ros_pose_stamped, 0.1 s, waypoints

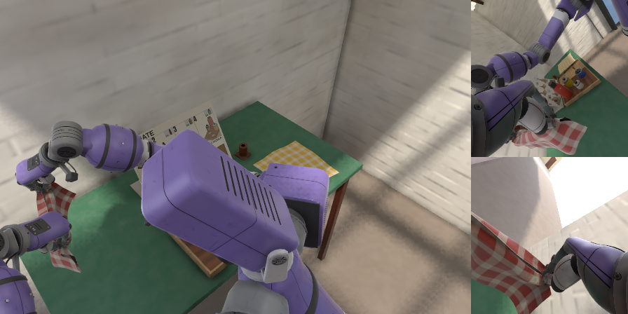R 675 -90 417, 25 -22 -94, 81 59 8, 0, tips 16 40 122, 22 47 124, 4 48 126, -13 47 122. L 513 39 417, 24 -22 -95, 35 93 -13, 0, tips 14 -37 123, 21 -48 125, 4 -46 125, -13 -47 122. Base. Camera -24 378 1154, 22 -69 -68, -95 -31 0
right_pose: {position: {x: 0.6752, y: -0.0904, z: 0.4167}, orientation: {x: 0.453, y: 0.876, z: -0.040, w: 0.163}}
right_gripper: {position: 0.0000}
right_thumb: {thumb_x: 0.0159, thumb_y: 0.0404, thumb_z: 0.1220}
right_index: {index_x: 0.0216, index_y: 0.0467, index_z: 0.1245}
right_middle: {middle_x: 0.0035, middle_y: 0.0482, middle_z: 0.1263}
right_ring: {ring_x: -0.0127, ring_y: 0.0472, ring_z: 0.1217}
left_pose: {position: {x: 0.5133, y: 0.0388, z: 0.4175}, orientation: {x: 0.166, y: 0.972, z: -0.092, w: 0.137}}
left_gripper: {position: 0.0000}
left_thumb: {thumb_x: 0.0137, thumb_y: -0.0373, thumb_z: 0.1234}
left_index: {index_x: 0.0212, index_y: -0.0481, index_z: 0.1249}
left_middle: {middle_x: 0.0037, middle_y: -0.0464, middle_z: 0.1248}
left_ring: {ring_x: -0.0129, ring_y: -0.0475, ring_z: 0.1217}
base: {forward: 0.0000, left: 0.0000, turn_left: 0.000}

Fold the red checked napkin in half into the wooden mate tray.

right_pose: {position: {x: 0.6753, y: -0.0914, z: 0.4159}, orientation: {x: 0.451, y: 0.878, z: -0.036, w: 0.157}}
right_thumb: {thumb_x: 0.0197, thumb_y: 0.0686, thumb_z: 0.1074}
right_index: {index_x: 0.0181, index_y: 0.0268, index_z: 0.1137}
right_middle: {middle_x: 0.0054, middle_y: 0.0365, middle_z: 0.1194}
right_ring: {ring_x: -0.0127, ring_y: 0.0479, ring_z: 0.1217}
left_pose: {position: {x: 0.5137, y: 0.0389, z: 0.4173}, orientation: {x: 0.166, y: 0.972, z: -0.092, w: 0.137}}
left_gripper: {position: 0.0005}
left_thumb: {thumb_x: 0.0197, thumb_y: -0.0693, thumb_z: 0.1068}
left_index: {index_x: 0.0181, index_y: -0.0266, index_z: 0.1135}
left_middle: {middle_x: 0.0052, middle_y: -0.0365, middle_z: 0.1189}
left_ring: {ring_x: -0.0127, ring_y: -0.0473, ring_z: 0.1217}
base: {forward: -0.0152, left: -0.0126, turn_left: 0.000}
